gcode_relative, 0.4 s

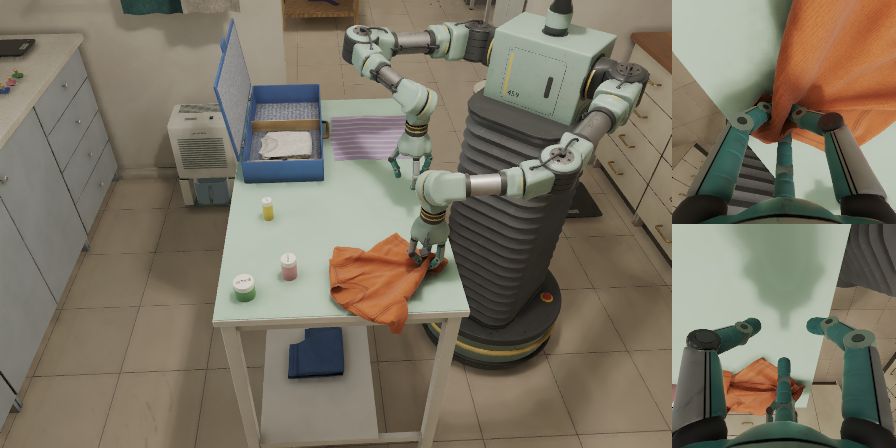R 435 -149 947, 0 0 -100, -26 97 0, 59, tips 0 -38 147, 33 19 147, -33 19 147. L 616 34 869, 0 0 -100, 81 -59 0, 4, tips 0 10 148, 10 -3 148, -8 -4 147. Base. Camera 1491 515 1855, -56 -50 -66, -67 75 -1

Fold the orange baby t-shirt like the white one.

T2 G91 G1 X-3.9 Y5.2 Z2.8 A0.1 B0.1 C-0.1 S44.4
T2 M100 (thumb) 0.0 -0.2 -1.1
